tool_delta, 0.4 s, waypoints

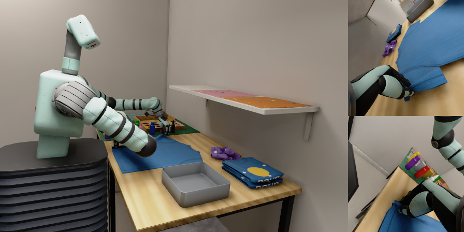R -297 444 1188, -2 100 3, -20 -4 98, 0, tips 12 30 105, 18 42 105, 4 44 107. L -43 428 1380, -3 100 4, -82 -5 58, 0, tips 13 -32 106, 18 -45 106, 2 -41 104. Base. Camera 1242, 1 22 98, 100 -4 0

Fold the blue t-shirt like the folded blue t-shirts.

R499492486492501499501t506534481i496477486m500485491 L511482461491496504500t505463480i498524487m503508496 B501500499
